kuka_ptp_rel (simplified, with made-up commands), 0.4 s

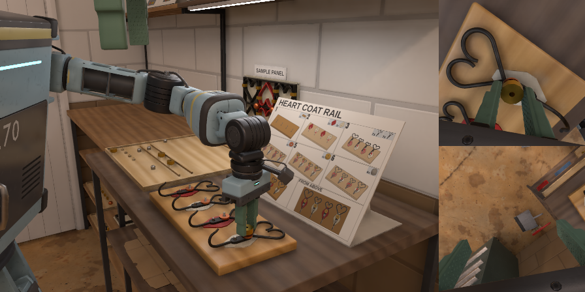R joints 147 57 -101 98 -60 113 -135, 380 -336 458, 0 0 -100, 0 100 0, 110. L joints 89 6 -92 62 81 -82 -165, 532 18 54, -1 0 -100, -67 -74 0, 27. Torso joints 503. Base. Camera 454 -714 457, 3 96 -29, 100 -4 -2

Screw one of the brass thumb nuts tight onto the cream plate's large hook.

R: PTP_REL {A1 0.03, A2 0.08, A3 0.01, A4 0.04, A5 0.00, A6 0.03, A7 -0.02}
L: PTP_REL {A1 -1.21, A2 0.17, A3 2.33, A4 0.66, A5 -2.51, A6 -1.12, A7 31.27}
L: GRIP(42.1)
